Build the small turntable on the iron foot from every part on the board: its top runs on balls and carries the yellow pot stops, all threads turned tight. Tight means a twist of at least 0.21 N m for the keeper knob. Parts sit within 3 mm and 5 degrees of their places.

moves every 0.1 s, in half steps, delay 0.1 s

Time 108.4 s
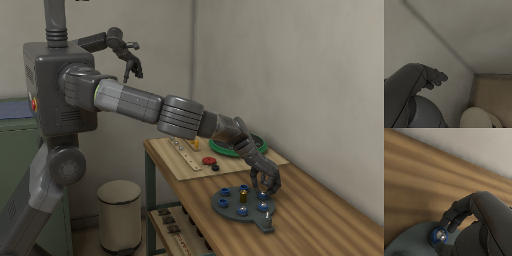C521 R563659531500600500598500482022t515528625i524565626m506564625r490542560l478541555e497580475 L436614709500600500451500413096t515512623i521394624m504394625r487393622l472396602e348586694

R499480502i499500500r500500502l500500502
R497462503r500500502
R487446515l500500502
R473442532t500499500i500502500m500502501r499500502
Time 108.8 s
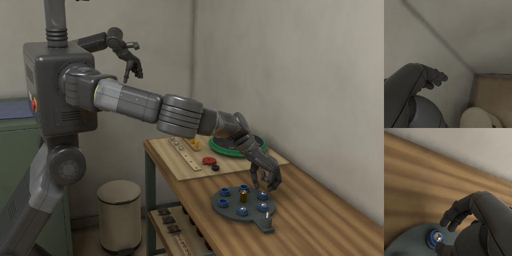C521 R562654532500600500598500482023t515527625i524566626m506566625r490542563l478541557e497579474 L436614709500600500451500413096t515512623i521394624m504394625r487393622l472396602e348586694

R453456560500494500500t500498500l500499501
R440478582501488498500i500502500m500502500
R432494592500484500500r500499501e523496538
R431498593500484500500l501499501e527494546
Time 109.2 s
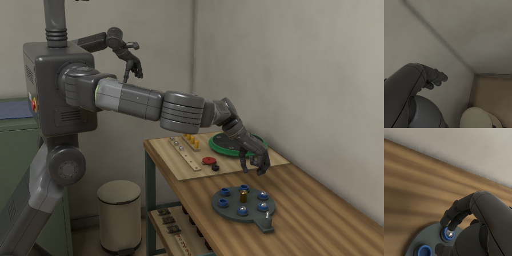C521 R553647545501600500599499487027t515526625i524568626m506568625r490542564l478540558e498577476 L436614709500600500451500413096t515512623i521394624m504394625r487393622l472396602e348586694

R429496595500484500500
R428496593501484498500r500499501
R428498593501484498500
R430500590501484498500
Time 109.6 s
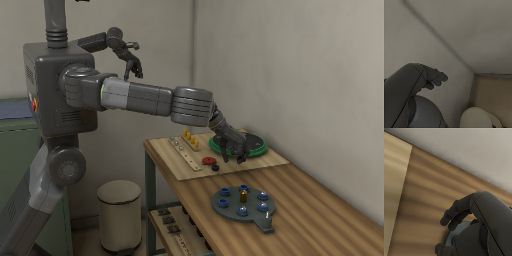C521 R539646564502600500600498499027t515526625i524568626m506568625r490540566l479539559e504577486 L436614710500600500451500413096t515512623i521394624m504394625r487393622l472396602e348587694

R431502593500484500500
R430504590498484499500
R430504590498484499500
R429504592501484498500
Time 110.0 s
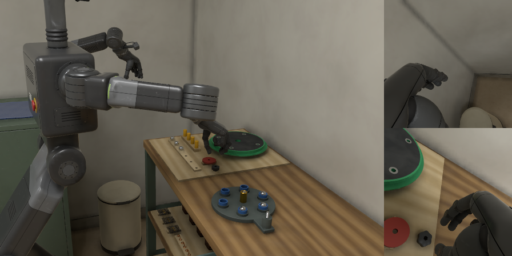C521 R525647583503600500599497510027t515526625i524568626m506568625r490540566l479539559e509579502 L436614710500600500451500413096t515512623i521394624m504394625r487393622l472396602e348587694

R431506593501484498500
R430508590501484498500
R430508590501484498500e496506598
R432510589501484498500e491508596
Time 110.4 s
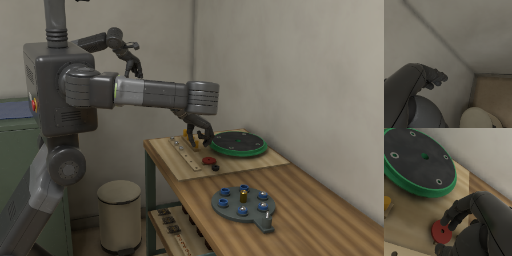C521 R511649602504600501598496521027t515526625i524568626m506568625r490540566l479539559e511582521 L436614710500600500451500413096t515512623i521394624m504394625r487393622l472396602e348587694

R438510581501484498500
R444510571500484500500
R457506555500484500500
R467504540501484498500
